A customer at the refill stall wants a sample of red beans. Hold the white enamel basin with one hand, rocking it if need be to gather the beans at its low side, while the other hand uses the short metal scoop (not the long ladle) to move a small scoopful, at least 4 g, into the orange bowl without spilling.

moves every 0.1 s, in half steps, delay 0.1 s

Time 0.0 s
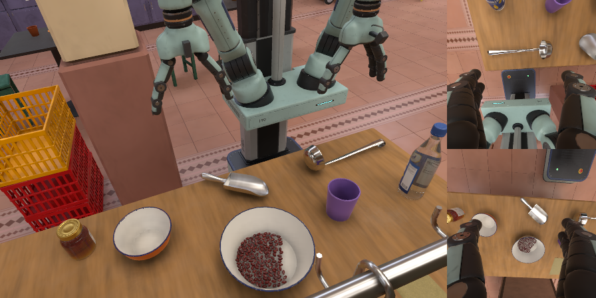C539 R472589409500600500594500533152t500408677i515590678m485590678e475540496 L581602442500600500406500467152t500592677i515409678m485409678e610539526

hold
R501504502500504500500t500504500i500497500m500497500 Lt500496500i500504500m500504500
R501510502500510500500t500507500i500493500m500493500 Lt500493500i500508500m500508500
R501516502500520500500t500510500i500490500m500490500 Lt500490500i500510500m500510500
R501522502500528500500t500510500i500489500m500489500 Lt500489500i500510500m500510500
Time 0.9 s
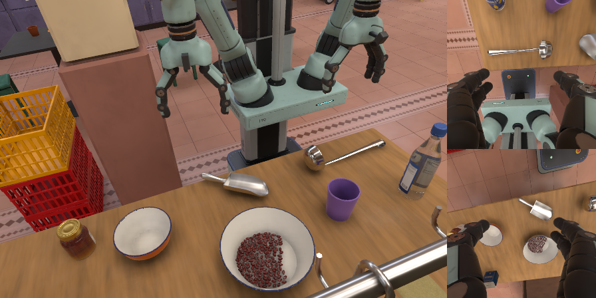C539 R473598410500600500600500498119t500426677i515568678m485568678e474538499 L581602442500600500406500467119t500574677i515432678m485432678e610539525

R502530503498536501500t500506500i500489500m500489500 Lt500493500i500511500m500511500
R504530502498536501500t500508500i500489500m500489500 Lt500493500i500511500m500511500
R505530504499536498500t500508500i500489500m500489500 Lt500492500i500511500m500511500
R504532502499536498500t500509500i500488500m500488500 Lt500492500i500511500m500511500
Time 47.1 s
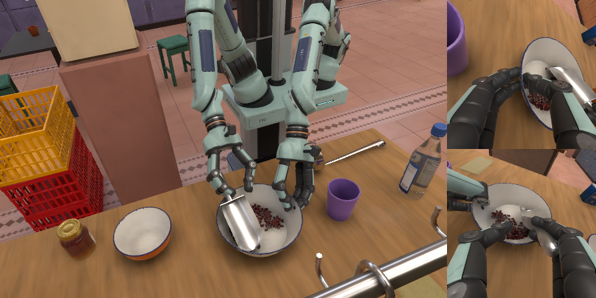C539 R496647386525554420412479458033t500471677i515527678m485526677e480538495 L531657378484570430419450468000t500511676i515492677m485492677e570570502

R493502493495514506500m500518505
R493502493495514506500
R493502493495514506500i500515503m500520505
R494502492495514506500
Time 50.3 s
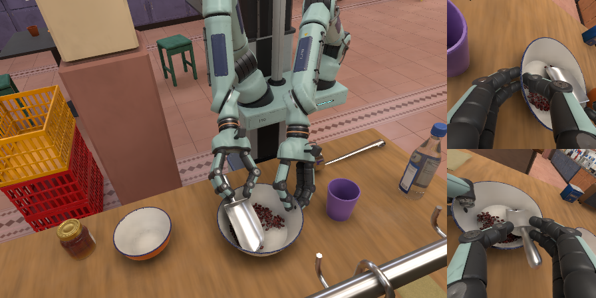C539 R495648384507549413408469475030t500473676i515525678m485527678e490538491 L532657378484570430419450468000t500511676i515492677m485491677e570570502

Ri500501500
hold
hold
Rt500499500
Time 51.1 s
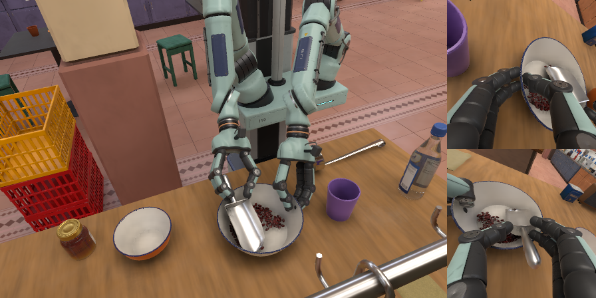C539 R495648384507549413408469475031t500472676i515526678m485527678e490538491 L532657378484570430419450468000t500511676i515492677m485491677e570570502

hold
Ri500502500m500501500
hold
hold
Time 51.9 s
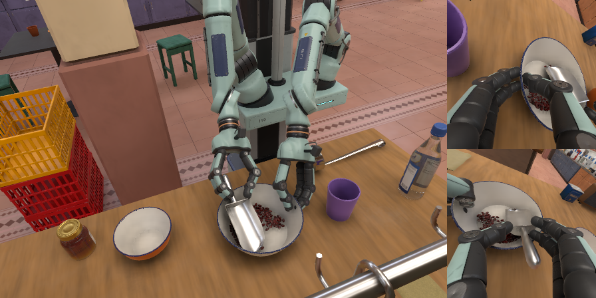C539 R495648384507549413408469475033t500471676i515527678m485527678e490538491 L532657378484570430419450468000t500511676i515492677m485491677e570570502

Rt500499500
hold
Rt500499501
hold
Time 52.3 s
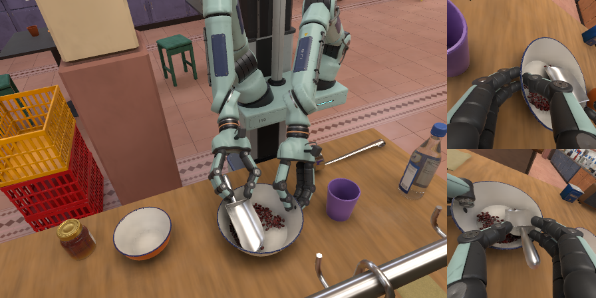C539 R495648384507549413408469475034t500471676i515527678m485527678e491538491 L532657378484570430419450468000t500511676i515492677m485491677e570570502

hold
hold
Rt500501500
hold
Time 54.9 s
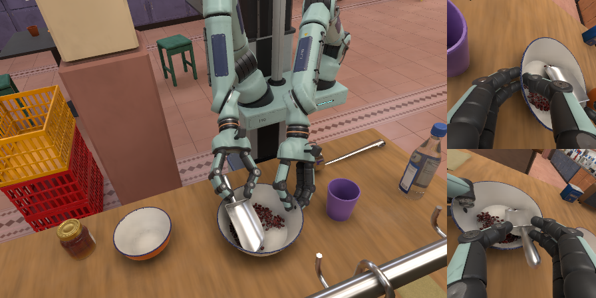C539 R495648384507549413408469475033t500471677i515527678m485527678e490538491 L532657378484570430419450468000t500511676i515492677m485491677e570570502

hold
hold
Rt500500499
hold
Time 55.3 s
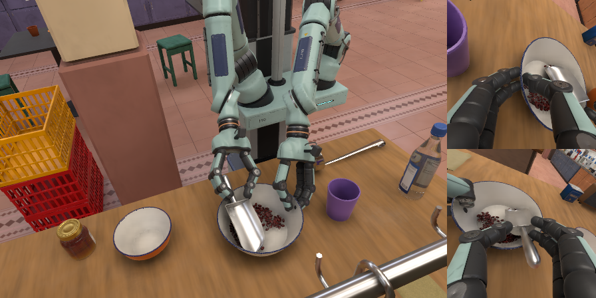C539 R495648384507549413408469475033t500471677i515527678m485527678e490538491 L532657378484570430419450468000t500511676i515492677m485491677e570570502

hold
hold
hold
hold
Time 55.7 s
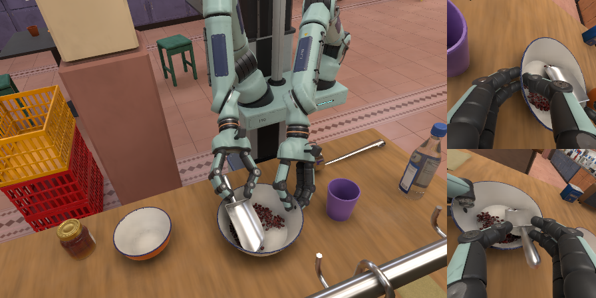C539 R495648384507549413408469475034t500471676i515527678m485527678e490538491 L532657378484570430419450468000t500511676i515492677m485491677e570570502

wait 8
Rt500500501
hold
hold
hold
R500500500
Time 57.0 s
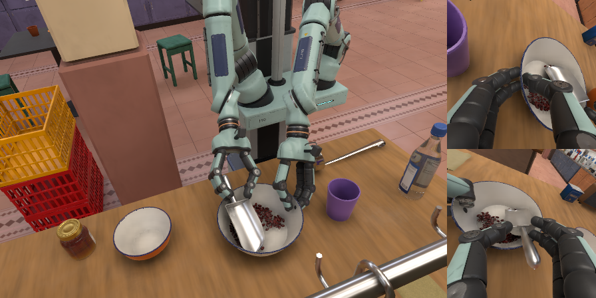C539 R495648384507549413408469475033t500471677i515527678m485527678e490538491 L532657378484570430419450468000t500511676i515492677m485491677e570570502

Rt500499500
hold
Rt500499499
hold
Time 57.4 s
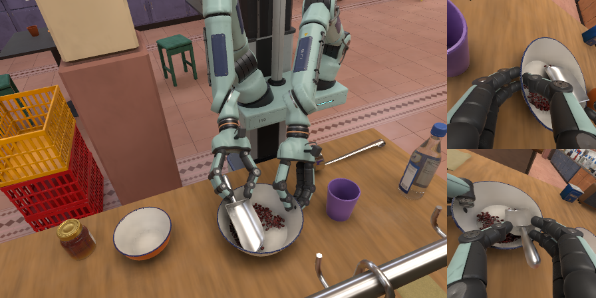C539 R495648384507549413408469475034t500470677i515527678m485527678e490538491 L532657378484570430419450468000t500511676i515492677m485491677e570570502

Rt500500499
hold
Rt500501500
hold
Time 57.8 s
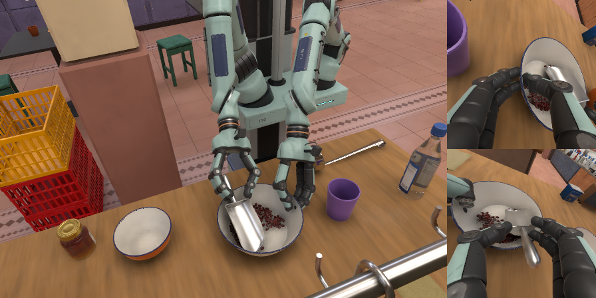C539 R495648384507549413408469475034t500471676i515527678m485527678e490538491 L532657378484570430419450468000t500511676i515492677m485491677e570570502

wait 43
Lt500472484m500520490
hold
hold
hold
hold
hold
hold
hold
hold
hold
hold
hold
hold
hold
hold
R500490500t500497500i500503500m500503500
R498480501
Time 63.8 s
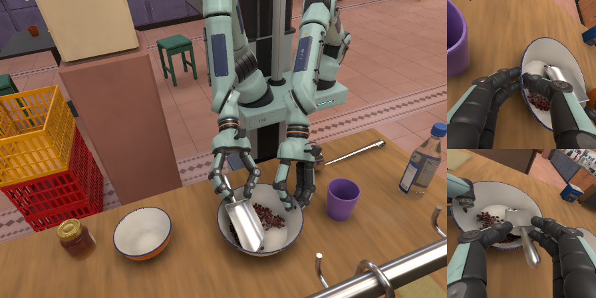C539 R495647384507549413408469475034t500471676i515527678m485527678e490538492 L532657378484570430419450468000t500511676i515492677m485491677e570570502

R497468500501500502500
R496462498506500501500
R494462499513500501500
R490466500518498502500
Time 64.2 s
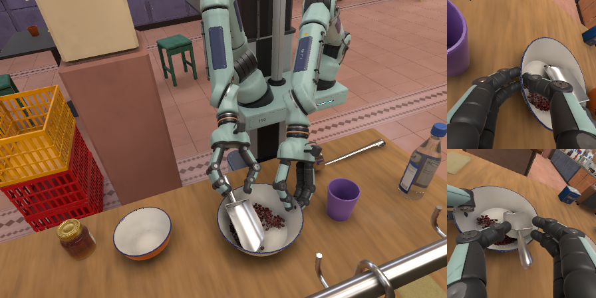C539 R494640384507553415408470474039t500468676i515530678m485530678e486535499 L532657378484570430419450468000t500511676i515492677m485491677e570570502

R488472501525496504500
R490480503531494505500
R491484501533494508500
R490486503534494513500
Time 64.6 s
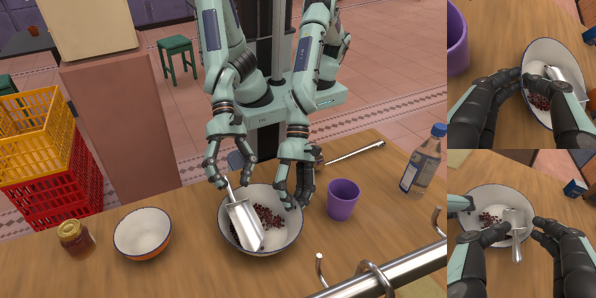C539 R492636384508567426410473466039t500468676i515530678m485530678e483534505 L532657378484570430419450468000t500511676i515492677m485491677e570570502

R494488502535494514500
R494490502535496514500
R496492501535496514500
R496494501533498515500
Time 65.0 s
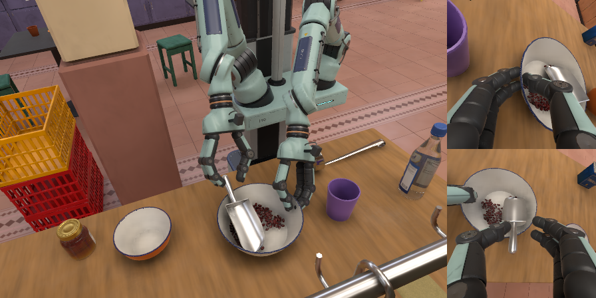C539 R490634385503583444414473456039t500468676i515530678m485530678e487534501 L532657378484570430419450468000t500511676i515492677m485491677e570570502

R496496501533500515500
R498498501533500515500
R501500502532500517500
R501500502532502517500
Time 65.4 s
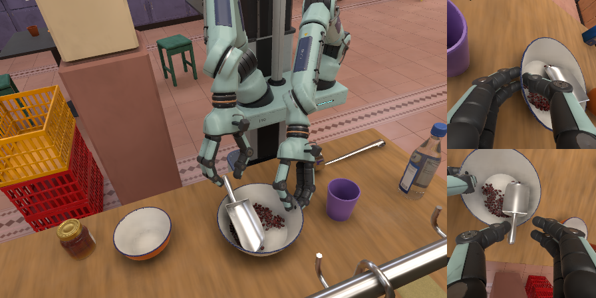C539 R489633386492594468418476448039t500468676i515530678m485530678e496537492 L532657378484570430419450468000t500511676i515492677m485491677e570570502

R501502502533506515500
R500504500533508515500
R501506502532510514500
R502506503533514511500
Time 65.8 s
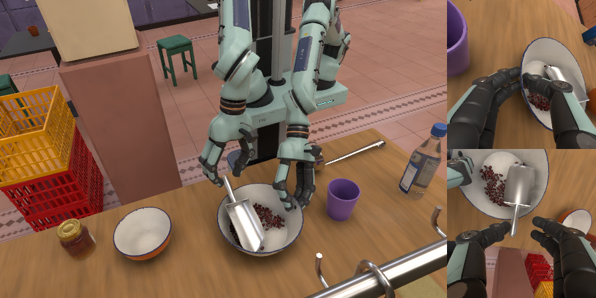C539 R489633387481598491418479447039t500468676i515530678m485530678e506544479 L532657378484570430419450468000t500511676i515492677m485491677e570570502

R500508503531516509500
R501508502530518508500
R502508503527520507500
R502508503525522504500
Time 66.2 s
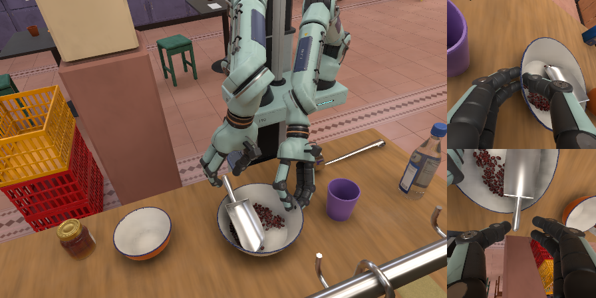C539 R489634388476596513413485453039t500468676i515530678m485530678e513557466 L532657379484570430419450468000t500511676i515492677m485491677e570570502

R501508504520518503500
R500506503514514502500
R501502502508508501500
hold
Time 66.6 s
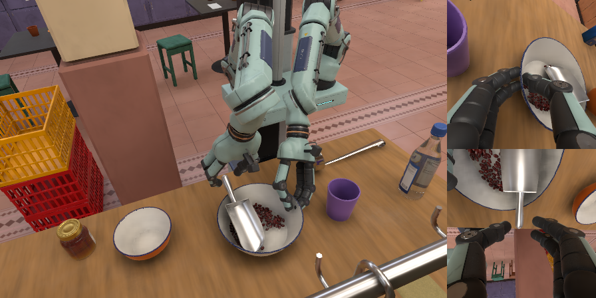C539 R490635389477593527408488462039t500468676i515530678m485530678e514566458 L532657379484570430419450468000t500511676i515492677m485491677e570570502

hold
hold
hold
hold
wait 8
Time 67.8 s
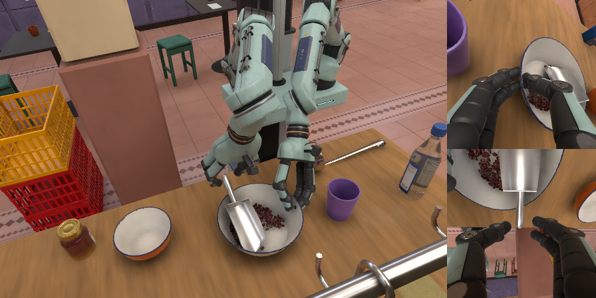C539 R490636389477593528408488462039t500468676i515530678m485530678e514566458 L532657379484570430419450468000t500511676i515492677m485491677e570570502

hold
hold
hold
hold
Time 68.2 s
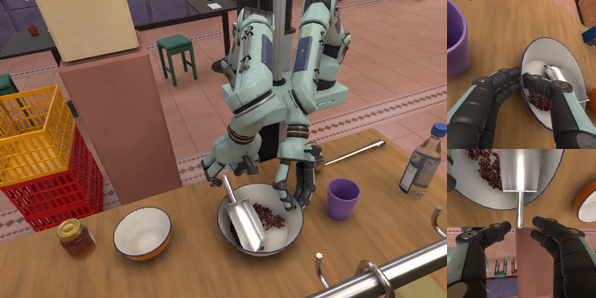C539 R490636389477593528408488462039t500468676i515530678m485530678e514566458 L532657378484570430419450468000t500511676i515492677m485491677e570570502

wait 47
Lt500472483i500520490m500519491
hold
hold
hold
hold
hold
hold
hold
hold
hold
hold
hold
hold
hold
hold
hold
hold
hold
hold
hold
hold
hold
hold
hold
hold
hold
hold
hold
hold
R500516500506500501500t500503500i500497500m500496500
R500534500511500505500t500502500i500498500m500498500
R500546500515500507500t500512497i500491498m500490498
R501544502515500507500t500501500i500498500m500498500
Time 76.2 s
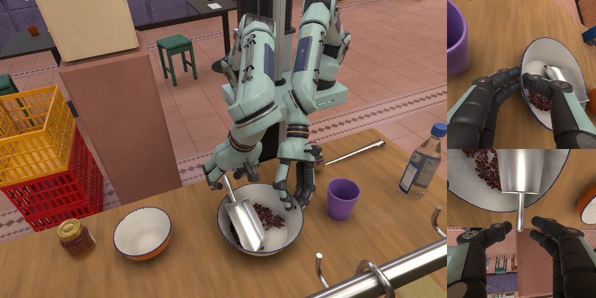C539 R490642390474590535409489461028t500475675i515525677m485525678e515572454 L532657379484570430419450468000t500511676i515492677m485491677e570570502

R500536500511500505500t500503501i500496501m500495500
R500524500t500501502i500497501m500497501
R500510500m500496500
Rt500505500i500494500m500495500
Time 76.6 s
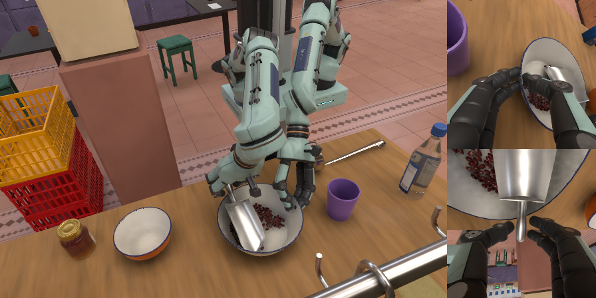C539 R490647390472588538409488461023t500476677i515522678m485521678e516578451 L532657379484570430419450468000t500511676i515492677m485491677e570570502

Rt500506500i500495500m500495500
Ri500495500m500495500
Rt500500499i500495500m500500499
Rt500506498i500496499m500495498
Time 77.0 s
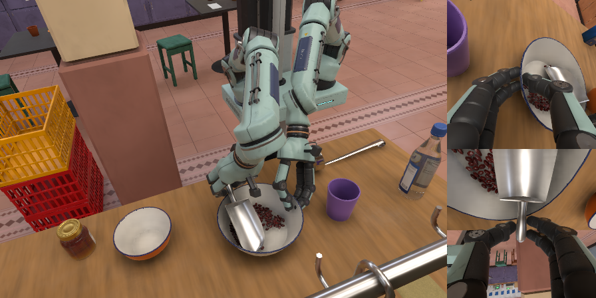C539 R490647390472588538409488461018t500478677i515518679m485520678e516577451 L532657379484570430419450468000t500511676i515492677m485491677e570570502

Rt500518493i500488495m500486495
Rt500529487i500481491m500478492
Rt500531484i500477489m500475489
Rt500530485
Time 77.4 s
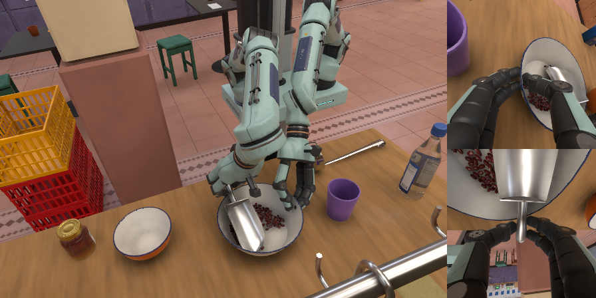C539 R490647390472588538409488461014t500481676i515517678m485519678e516577451 L532657379484570430419450468000t500511676i515492677m485491677e570570502

hold
R500494503
R497484510
R495470516
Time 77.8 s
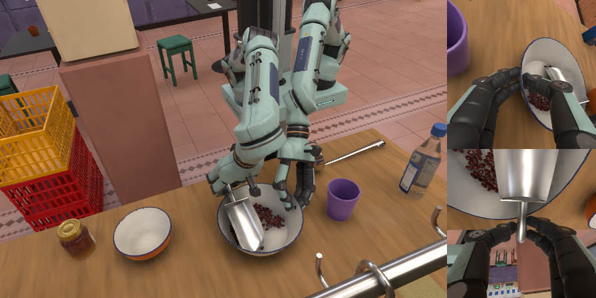C539 R489646390472588538409488461014t500481676i515517678m485519678e516576452 L532657378484570430419450468000t500511676i515492677m485491677e570570502

R490456524
R487448527
R486446528500498500500
R485454523500492500500
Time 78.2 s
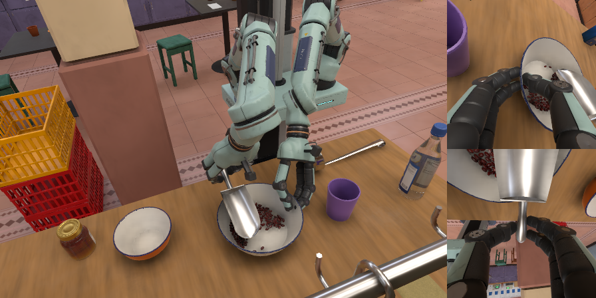C539 R486634396472588538409488460014t500481676i515517678m485519678e515567457 L532657378484570431419450468000t500511676i515492677m485491677e570570502

R479464512497484500500
R476474500496478498500
R473484490496472498500
R473490483493466497500
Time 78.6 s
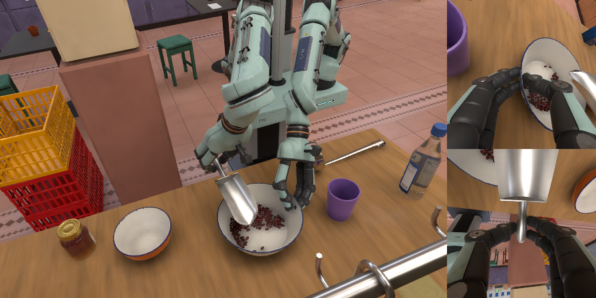C539 R481630396467590530418488444014t500481676i515517678m485519678e513561462 L532657378484570430419450468000t500511676i515492677m485491677e570570502

R472492478492464499500
R472492476492464499500
R474494474492464499500
R474494474490464497500
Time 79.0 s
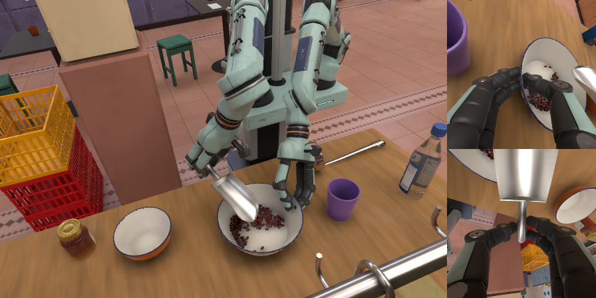C539 R475629391463591518433486427014t500481676i515517678m485519678e510556467 L532657378484570431419450468000t500511676i515492677m485491677e570570502

R476492473489464498500
R477490472488464501500
R483492470488464501500
R485492469488464501500
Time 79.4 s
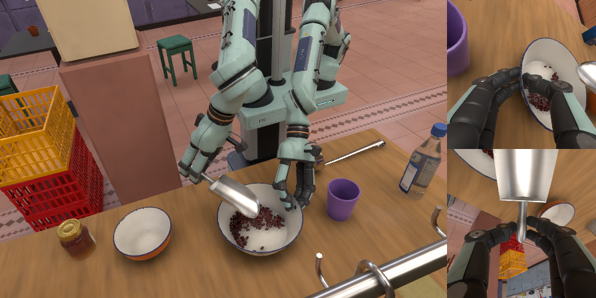C539 R470627383460592498457480412014t500481676i515517678m485519678e506551471 L532657379484570431419450468000t500511676i515492677m485491677e570570502

R485490469487464499500
R487490468487464499500
R489488468487464502500
R494488467485466503500
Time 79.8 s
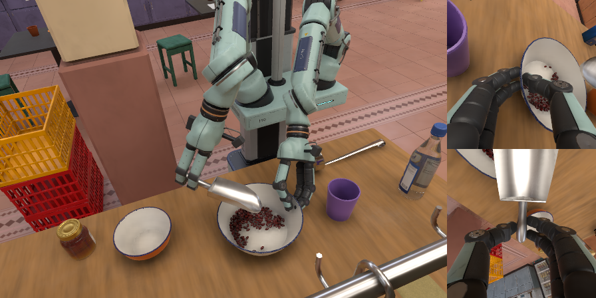C539 R468626377462591483478473406014t500481676i515517678m485519678e501547476 L532657378484570431419450468000t500511676i515492677m485491677e570570502

R497486468485466503500
R498486470485466503500
R499486468485464503500
R502486469484466505500t500528486i500476489
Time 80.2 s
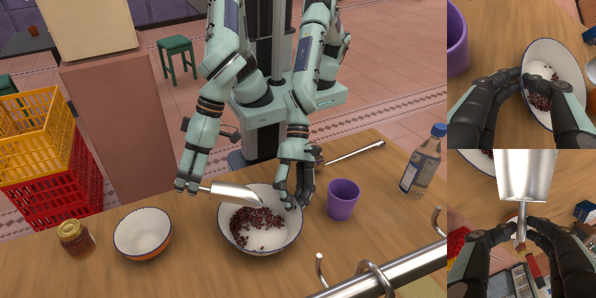C539 R468623369466587464503463407014t500481676i515517678m485519678e496544481 L532657379484570431419450468000t500511676i515492677m485491677e570570502

R502484469485466506500
R506482471485466506500
R510482473483468507500
R511480475483468507500
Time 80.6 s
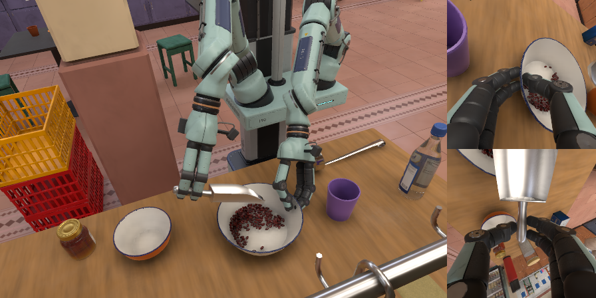C539 R469619362473579445530453417014t500481676i515517678m485519678e491542485 L532657379484570431419450468000t500511676i515492677m485491677e570570502

R514480475483468507500
R515480477483468507500
R518480477481468508500
R519478479483468510500
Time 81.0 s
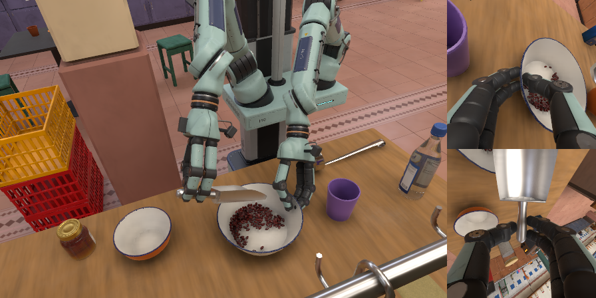C539 R473615356483570431551446433014t500481676i515517678m485519678e487540489 L532657379484570431419450468000t500511676i515492677m485491677e570570502

R522478482483470510500
R524478485480470510500
R525478487480470510500
R528478487481470511500
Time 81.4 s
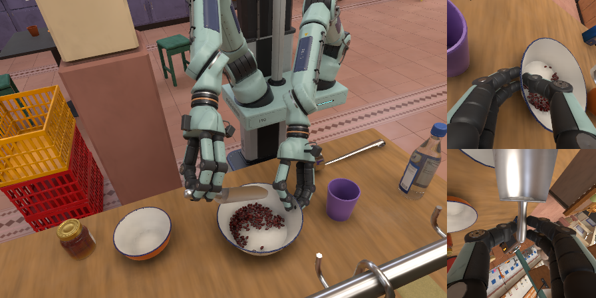C539 R478610352494559419568444454014t500481676i515517678m485519678e483539492 L532657379484570431419450468000t500511676i515492677m485491677e570570502

R529478489481470511500
R531478492479470512500
R531480495478470511500
R535482497478470511500
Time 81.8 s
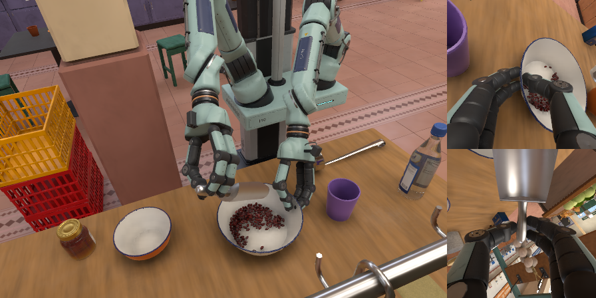C539 R485605350507546412581445478014t500481676i515517678m485519678e477540494 L532657379484570431419450468000t500511676i515492677m485491677e570570502

R532478499477472512500
R537478503477472512500
R538482502478472511500
R535486504478472511500
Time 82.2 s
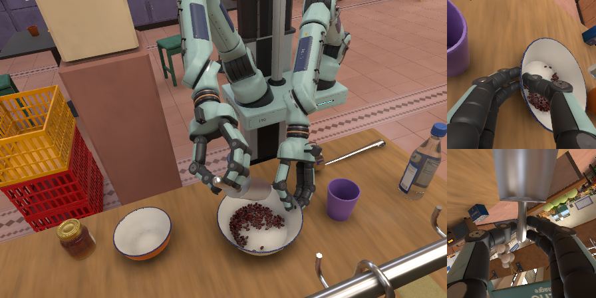C539 R493600350522533408587452504014t500481676i515517678m485519678e472541495 L532657379484570431419450468000t500510676i515492677m485491677e570570502

R536486509477472512500
R537486510477474512500
R538486512475474510500
R534488513475474510500
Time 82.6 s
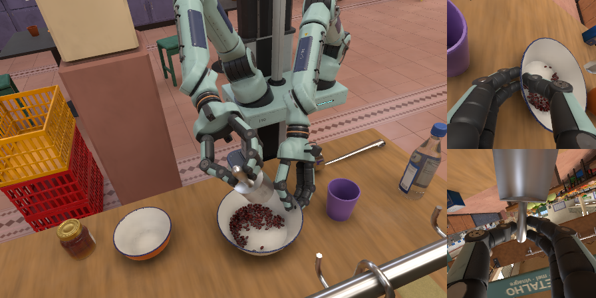C539 R500597352535521409589461525014t500481676i515517678m485519678e470542494 L532657379484570431419450468000t500511676i515492677m485491677e570570502

R533488515475474510500
R533488518475476510500
R531490519473476510500
R531492519471476508500
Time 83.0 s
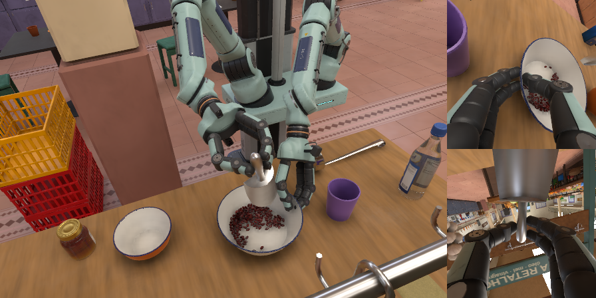C539 R507595356550508414585475547014t500481676i515517678m485519678e469544492 L532657379484570431419450468000t500511676i515492677m485491677e570570502

R530496521471476508500
R528498522472476506500
R526502523472478506500
R520512518477482506500
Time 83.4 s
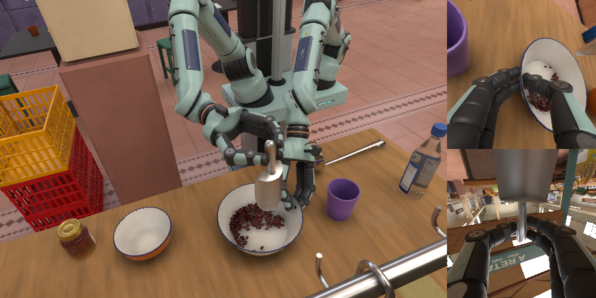C539 R514594361564494423576491564014t500481676i515517678m485519678e466548488 L532657378484570431419450468000t500510676i515492677m485491677e570570502

R514524512485486503500t500528487i500475488
R507530507491492501500
R502530503
R501520502
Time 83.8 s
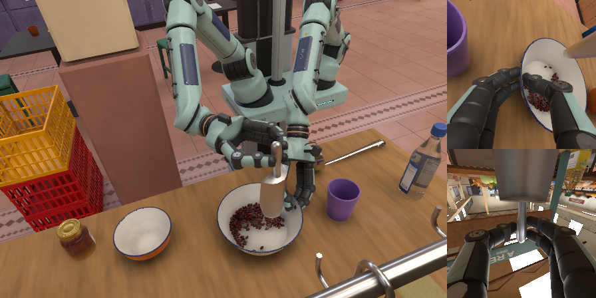C539 R516600363569490428572497569014t500481676i515517678m485519678e465552483 L532657379484570431419450468000t500510676i515492677m485491677e570570502

hold
hold
hold
R495524504495488496500
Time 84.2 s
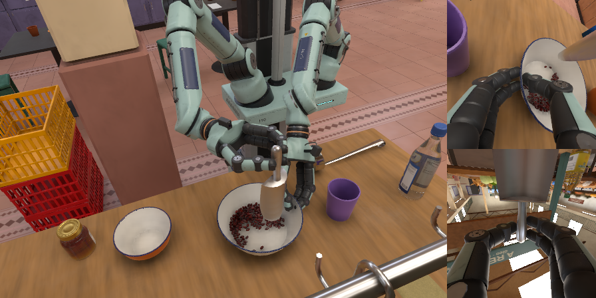C539 R516601363569490428572497569014t500481676i515517678m485519678e465552482 L532657379484570431419450468000t500510676i515492677m485491677e570570502

R491552504491478491500
R486574505493484490500
R490572507493494493500
R496562508494498495500
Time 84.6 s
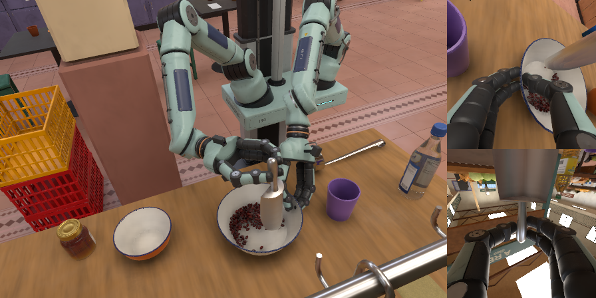C539 R514613365575482436565498576014t500481676i515517678m485519678e459564473 L532657379484570431419450468000t500510676i515492677m485491677e570570502

R495554504496500495500
R494538505498500497500
R493524507
R485514511
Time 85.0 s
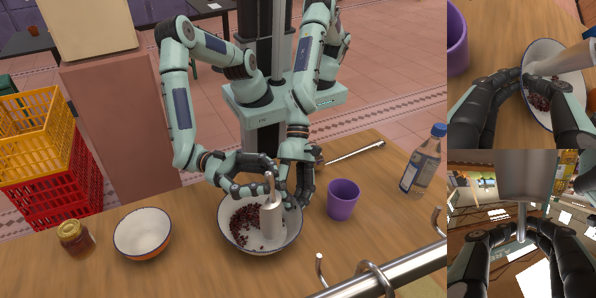C539 R513622366575479437564498576014t500481676i515517678m485519678e457570469 L532657379484570431419450468000t500510676i515492677m485491677e570570502

R479506515
R471500521
R467498526
R466500527
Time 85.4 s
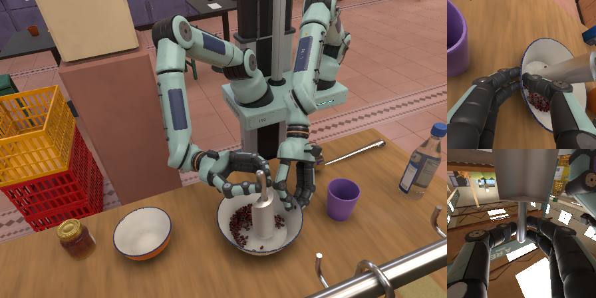C539 R506623371574479436565498576014t500481676i515517678m485519678e454570472 L532657379484570431419450468000t500510676i515492677m485491677e570570502

R466500527
R466498525501500502500
R469498522502500503500
R474498519502498503500
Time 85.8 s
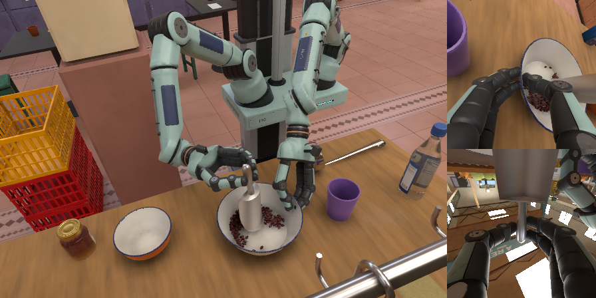C539 R499623375574481436565498576014t500481676i515517678m485519678e451567476 L532657379484570431419450468000t500510676i515492677m485491677e570570502

R480498517502498503500
R487498509505500506500
R498498501508500511500
R516494488514500519500
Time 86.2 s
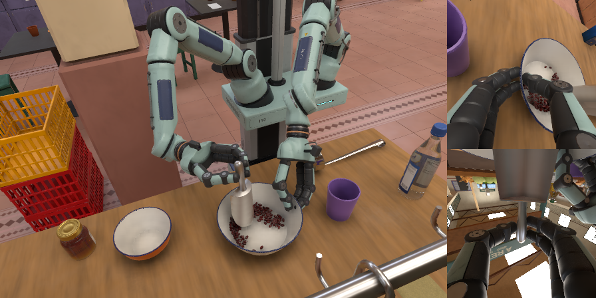C539 R497623377576487436564498576014t500481676i515517678m485519678e452564478 L532657379484570431419450468000t500510676i515492677m485491677e570570502

R531488478519500526500
R540490473521500529500
R541496471522500531500
R541502471522500531500
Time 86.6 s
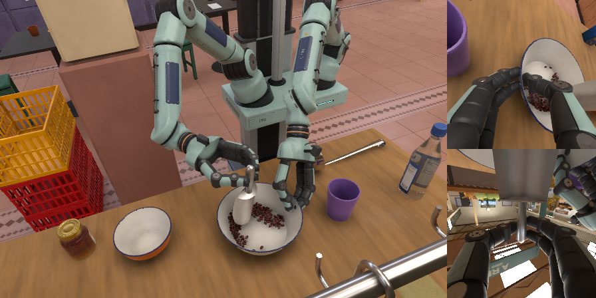C539 R504623372576511436564500577014t500481676i515517678m485519678e461555481 L531657379484570431419450468000t500510676i515492677m485491677e570570502

R541504471522500531500
R539508472522502531500
R537512473522502531500
R537516476522500531500
